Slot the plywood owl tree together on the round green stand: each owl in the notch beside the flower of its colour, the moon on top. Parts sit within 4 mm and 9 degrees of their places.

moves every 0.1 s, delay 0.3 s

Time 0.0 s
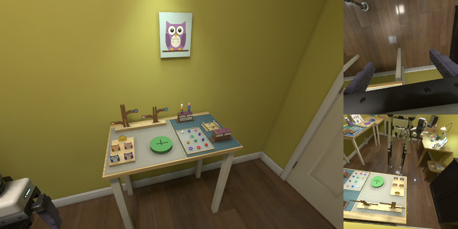C530 R426588277500600499406500467110e424556190

hold
B503499501
B511495504
B524490508
B536485512
B547482516
B555479519
B560476521
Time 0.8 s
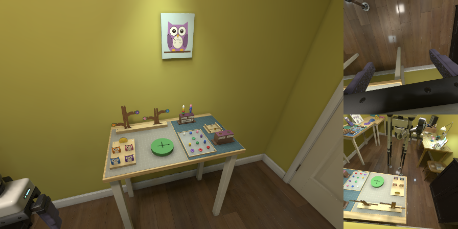C530 R426588277500600500406500467110e424556189

B563475521
B565475522
B563476522
B559477520
B552479518
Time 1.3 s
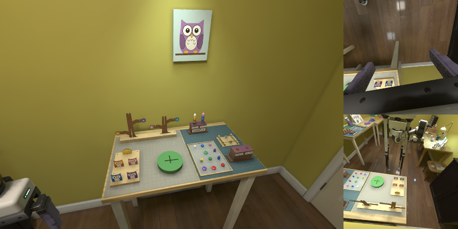C530 R426588277500600499406500467110e424556187

B543482515
B532487512
B521492507
hold
hold
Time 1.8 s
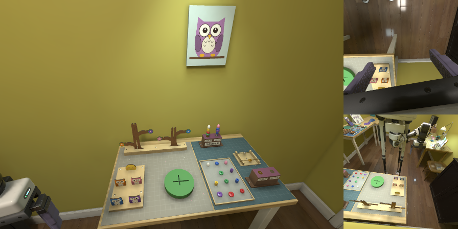C531 R426588276500600499406500467110e424555188

hold
hold
hold
hold
hold
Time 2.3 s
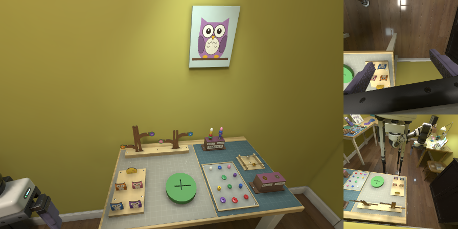C530 R426588277500600499406500467110e424556191

R506497509500497500460
R513495520500493500460
R522499534500489500460
R528505543500486500460e482485544
R532509550500484500460e477491555
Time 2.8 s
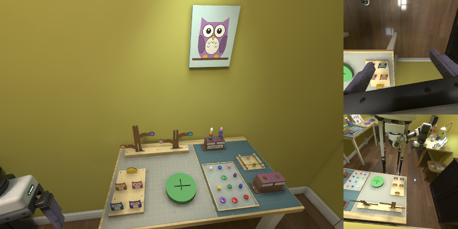C530 R427587279500600499407500464110e424555191

R533510552500484499460e476499563
R534510552500483499473e479502567
R534509552501483500500e486500569
R534509553501483500500e491501569
R534509552501484500500e497500567
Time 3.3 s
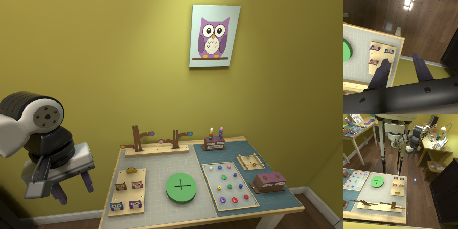C530 R442590302500600499419499442038e416547215

R534510553501484499500e501506569
R534510553500483500500e508502566
R533510553500483500500e511508566
R533509553501483500500e515509563
R533510553501483500500
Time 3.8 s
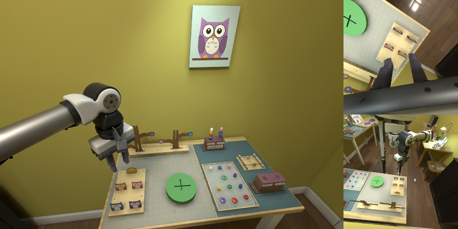C530 R459595329500600499439500421033e412548250

R533510552501483500500
R533509553501484500500
R533509553501484500500
R533510554500483500500
R533510554501483500500
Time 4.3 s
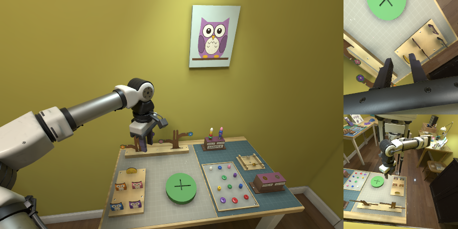C530 R476600355500600499465499406033e421550281

R533510554501483500500
R532510553501483500500
R530510550501484500500
R527510545501486500500
R519512532501490500500
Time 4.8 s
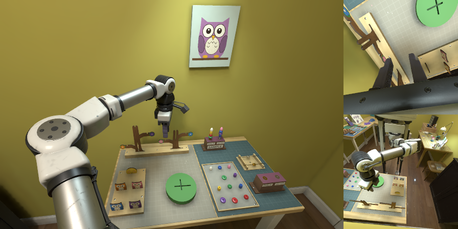C530 R493605382500600499493499400033e441552306

R510513519501493500500
R502509509
hold
hold
hold
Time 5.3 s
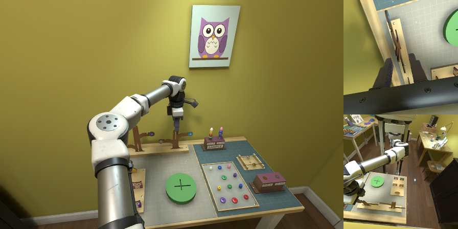C530 R503611399500600500512500401033e460558320

hold
R499508502
R498516503
R498523503
R499523502500500500467
R500519501
R500514500
